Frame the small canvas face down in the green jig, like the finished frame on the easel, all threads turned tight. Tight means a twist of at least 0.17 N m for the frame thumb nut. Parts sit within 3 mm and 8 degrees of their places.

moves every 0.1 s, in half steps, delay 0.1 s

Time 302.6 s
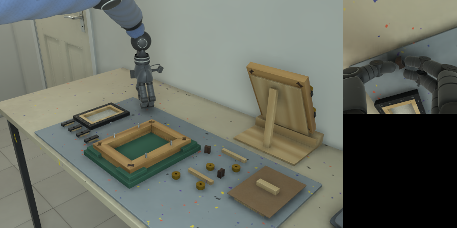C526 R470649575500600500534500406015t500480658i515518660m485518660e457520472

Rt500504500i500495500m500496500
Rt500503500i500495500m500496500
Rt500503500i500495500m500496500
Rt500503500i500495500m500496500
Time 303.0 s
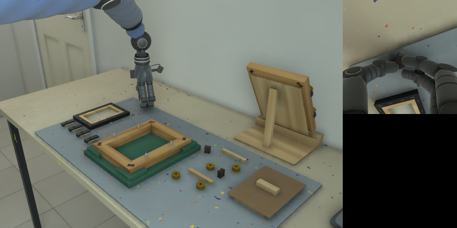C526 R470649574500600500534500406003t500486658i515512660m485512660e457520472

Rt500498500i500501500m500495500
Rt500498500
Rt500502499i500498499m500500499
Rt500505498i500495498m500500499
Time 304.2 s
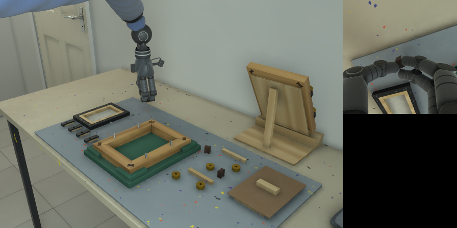C526 R473638568501600500540500408000t500487659i515511661m485507659e465509464

R549472385498474501500
R553490380498474501500
R552498379498474501500
R552498382498472501500
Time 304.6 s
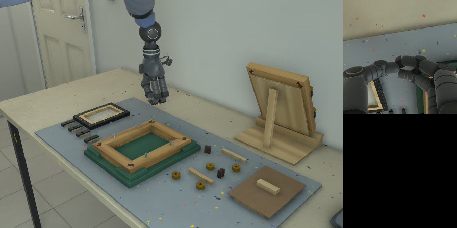C526 R483635546501600500554500416000t500487659i515511661m485507659e478501449

R551496380498472501500
R551496380498474501500
R552498382498474501500
R552498382498474501500e538476409
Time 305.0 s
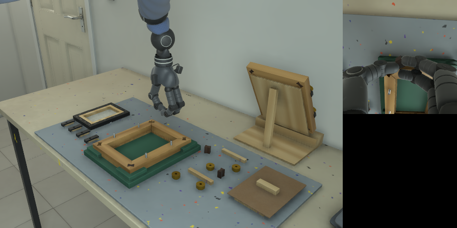C526 R494635521501600500570500429000t500487659i515511661m485507659e491494427

R549498385498474501500e542498399
R547498389498474501500e550536383
R540506405498480501500e542546399
R528508434500486500500
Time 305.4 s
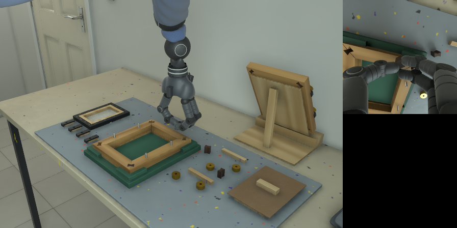C526 R506635495500600501583500444000t500487659i515511661m485507659e503496398

R512506467499492498500
R501502490
hold
hold
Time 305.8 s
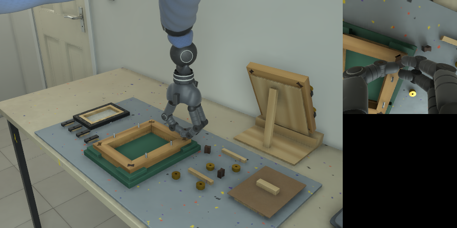C526 R508636490500600500585500447000t500487659i515511661m485507659e504496394

hold
hold
R497498499
R494500499503500501500
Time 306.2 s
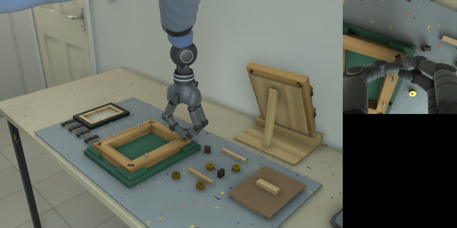C526 R508637490500600500585500447000t500487659i515511661m485507659e504496394

R492504498506502501500
R493504497506502501500
R496504498
R497504499
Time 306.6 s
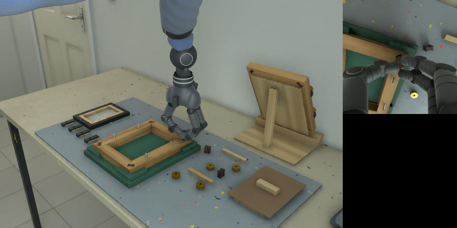C526 R507638490499600503584502446000t500487659i515511661m485507659e505497391

R497506502
R498506501
R497508499t500503499
R497506499t500501499i500495497m500501500
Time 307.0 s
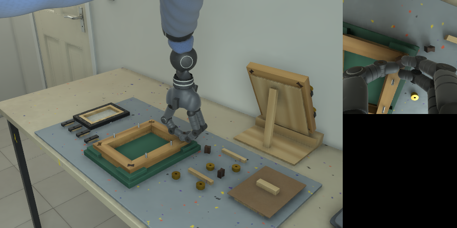C526 R507640490499600503584502447000t500487659i515511661m485507659e505498392

R497502499m500502501
Ri500496498
hold
hold
Rt500501500i500498499
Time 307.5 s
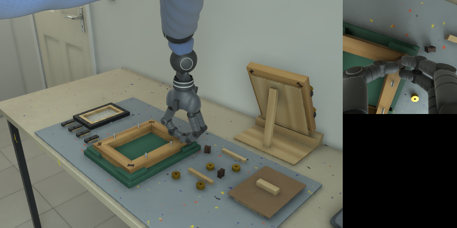C526 R507641490499600503584502446001t500487659i515511660m485509659e505499392

Rt500501500i500499500
Rt500499500i500501500m500501500
Rt500497500i500503500m500503500
Rt500495500i500504500m500504500
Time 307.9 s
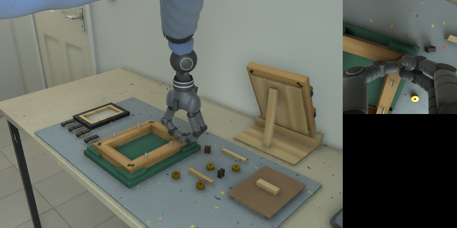C526 R507641490499600503584502446002t500486659i515512661m485510659e505499392

Rt500494500i500507500m500508500
Rt500496500i500505500
hold
Rm500502501
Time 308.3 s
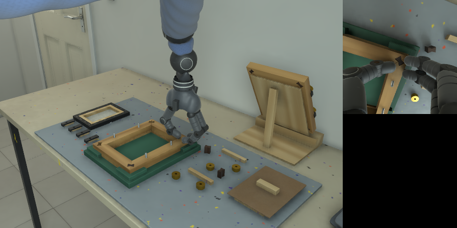C526 R507641490499600503584502446015t500480659i515518661m485518659e505499392

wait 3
R497490499
R502484499500506500500
R517482497499524498500
R533484496499542498500
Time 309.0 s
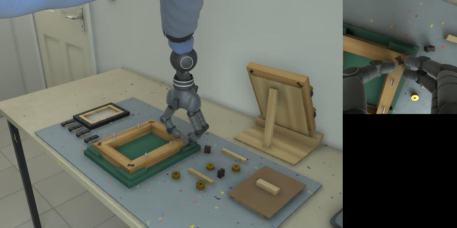C526 R508639490499600503584502445016t500480659i515518661m485518660e505499391

R545488496500554500500
R548494494498560501500
R550498493497560499500
R551500495497560499500
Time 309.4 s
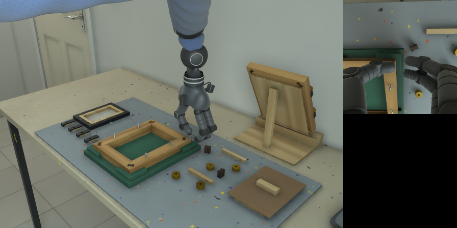C526 R517638489500600502558502419016t500480659i515518661m485518660e506501389

R546510495498558501500e502530511
R539520495498552501500e501534513
R527524498499536498500e500528512
R511524498499520498500e500528512
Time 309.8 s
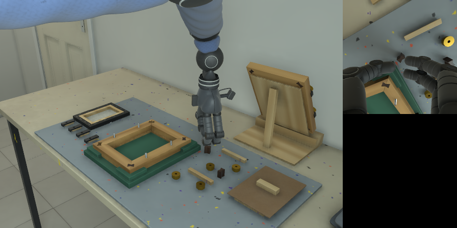C526 R528641488500600500516500401016t500480659i515518661m485518660e506508391

R502512499e500516507
hold
hold
hold
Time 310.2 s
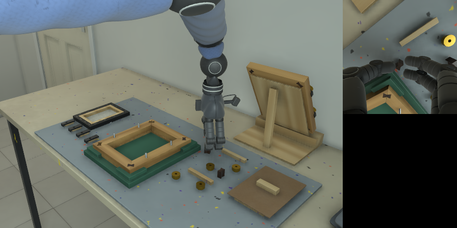C526 R529644487500600500511500401016t500480659i515518661m485518660e506509391

R498498501
hold
R498504501500498500500
R497516502500494500500
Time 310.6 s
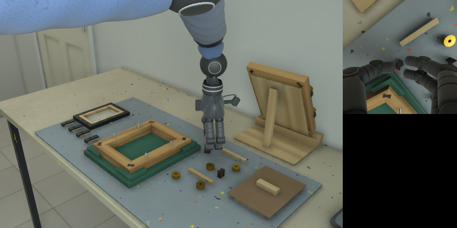C526 R529644487500600500511500401016t500480659i515518661m485518660e506509391

R497524502500494500500
R498522501
R498512501
hold
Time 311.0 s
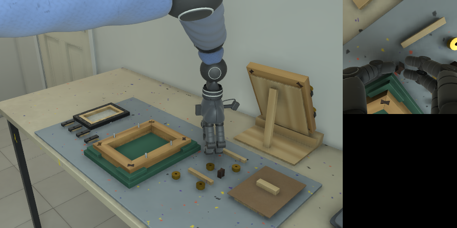C526 R529649488500600500514500401016t500480659i515518661m485518660e506512393

hold
R497496499
hold
Rt500506500i500494500m500495500
hold
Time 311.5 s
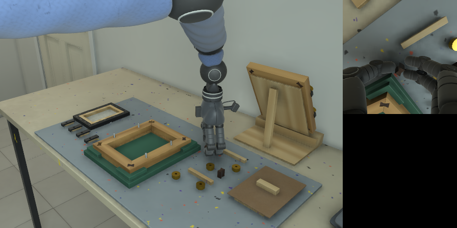C526 R529649488500600500514500401014t500481659i515517661m485517660e506512393

Rt500505500i500494500m500495500
Rt500504500i500494500m500495500
Rt500503500i500494500m500495500
Rt500499500m500498500
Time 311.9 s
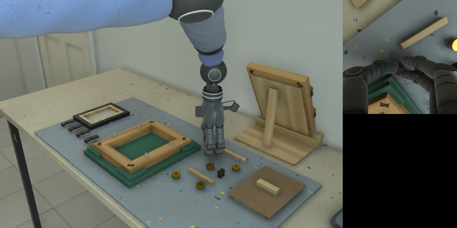C526 R529649488500600500514500401002t500486659i515510661m485512661e506512393

Rt500500498i500500498m500499498
Rt500502498i500500498m500497498
Rt500505497i500499498m500497498
Rt500504498
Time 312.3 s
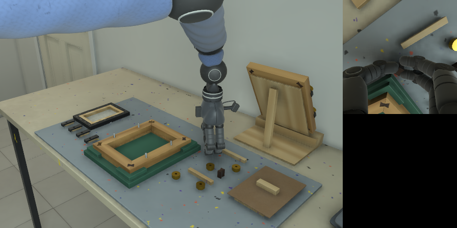C526 R529649488500600500514500401000t500487658i515508659m485511660e506512393

R497492499
R497486499t500502500i500500501m500497499
R490462506500498500500t500501500
R476430515500494500500
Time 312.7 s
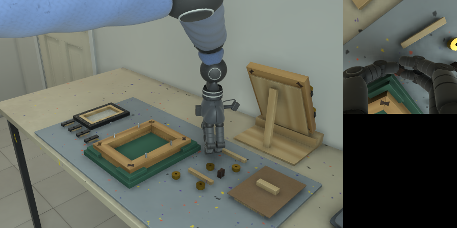C526 R529646488500600500515500401000t500487658i515507659m485512660e506510392

R454418533500488500500
R426434552500484500500
R407462566497482499500
R401482575499480498500e478488575
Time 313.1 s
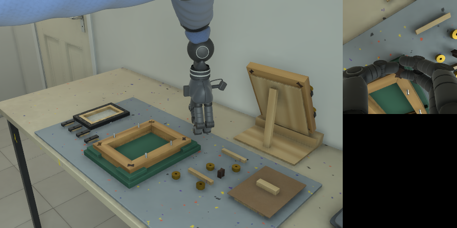C526 R518634496501600500524500403000t500487659i515508659m485511660e505504395

R397496577500478500500
R398500574501480502500
R400502571501480502500
R405506567500480500500
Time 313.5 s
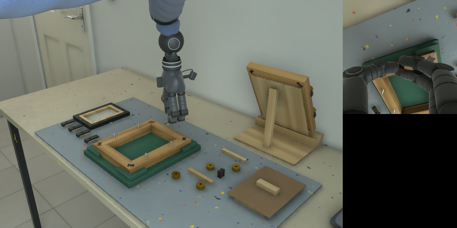C526 R497633512501600500538500407000t500487659i515508659m485511660e500502410

R424510556500484500500
R450516537500490500500
R475514517
R489508505
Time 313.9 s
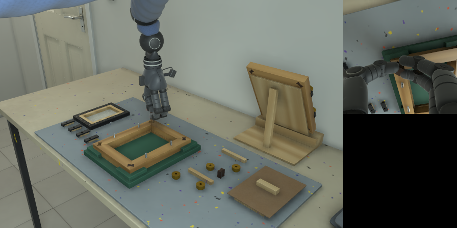C526 R483637523501600500547499412000t500487659i515507659m485511660e494505424

R497500499
hold
hold
hold
R494498499501498502500
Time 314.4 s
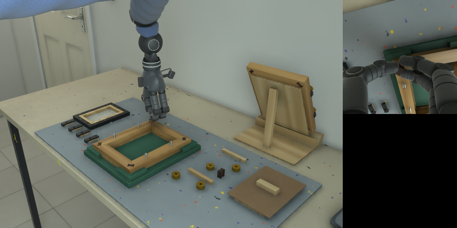C526 R483637523501600500547500412000t500487659i515507659m485511660e494505424

R496500498
R496502498
R497504499
R497506499
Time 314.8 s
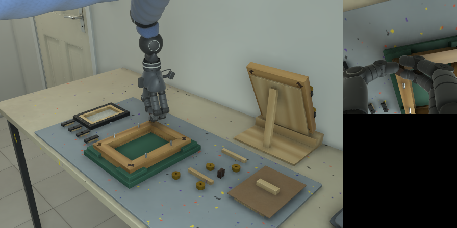C526 R482638522500600501548501412000t500487659i515507659m485511660e495506423

R497506499
R497508499
R498508501
hold
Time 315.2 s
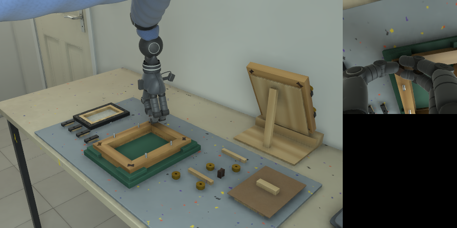C526 R483640522500600501548501412000t500487659i515507659m485511660e495507424

hold
hold
Rm500499499
Rt500499500m500501500
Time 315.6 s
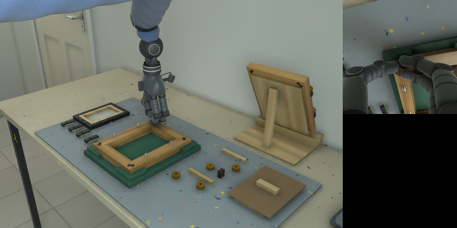C526 R483640522500600501548501412000t500487659i515507659m485512660e495507424

Rt500498500i500502500m500502500
Rt500497500i500504500m500503500
Rt500496500i500505500m500504500
Rt500495500i500509500m500505500
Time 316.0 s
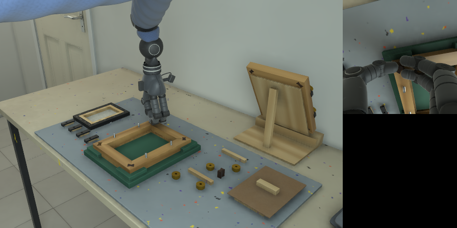C526 R483640523500600501548501412006t500484659i515511659m485515660e495507424

hold
hold
Ri500502501
hold
hold
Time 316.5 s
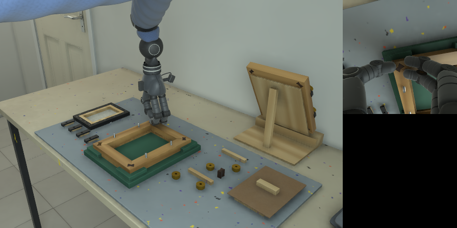C526 R483640523500600501548501412015t500480659i515518660m485518660e495507424

R497488499500502500500e498494504
R502480492500508500500
R519474470502528499500
R539474441500552500500
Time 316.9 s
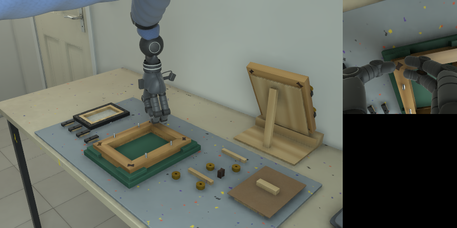C526 R484638520500600501540501408016t500480659i515518660m485518660e496505420

R554480423500568500500
R558490418500574500500
R558496418500576500500
R559498420498576501500e525518419
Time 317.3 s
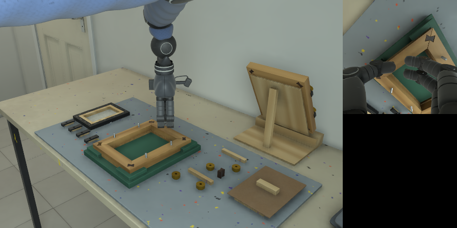C526 R495635505500600501495501400016t500480659i515518660m485518660e502507406

R559498420498576501500e520512422
R558498418498574501500e519518420
R558496415499574498500e517522417
R559496417499576498500e514520419
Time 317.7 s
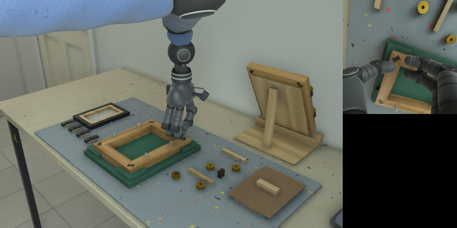C526 R510635486501600501437501422016t500480659i515518660m485518660e508511383

R558500418500576500500e509520427
R559496420500574500500e506498429
R558498418500574500500e503488435
R556502419498574501500e503504435
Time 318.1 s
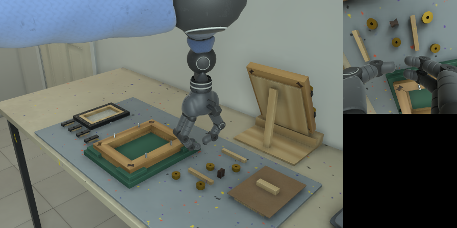C526 R523635468501600501406501467016t500480659i515518660m485518660e509511366

R554518423498572501500e502524442
R548532433500564500500e501532448
R531536455500542500500e500528469
R514530480500522500500
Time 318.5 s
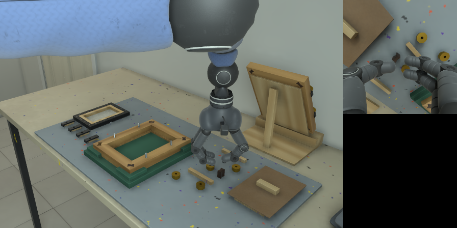C526 R533642454500600500401500511016t500480659i515518660m485518660e509515355

R502516496
hold
hold
hold
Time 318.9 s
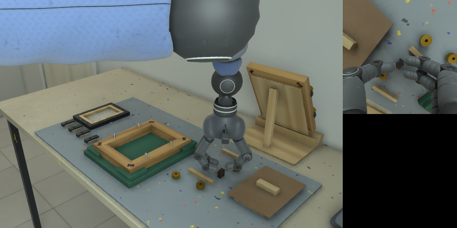C526 R534644454500600500401500514016t500480659i515518660m485518660e509517355

hold
R497510499499502498500
R496522498
R496524498
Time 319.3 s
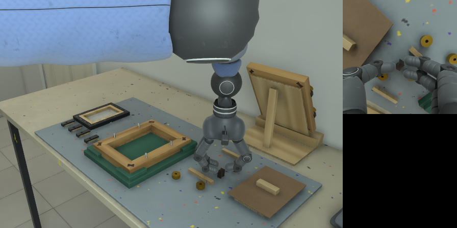C526 R533647453501600500401501515016t500480659i515518660m485518660e509518356

R499516498
R497506499
hold
hold
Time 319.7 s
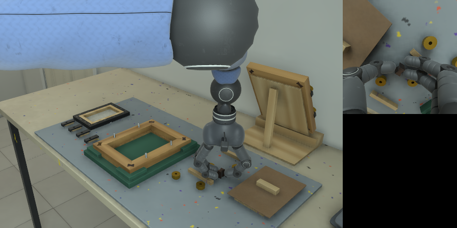C526 R534649453501600500401501515016t500480659i515518660m485518660e509520356

hold
Rt500506500i500495500m500494500
hold
Ri500495500m500494500
Rt500504500i500495500m500494500
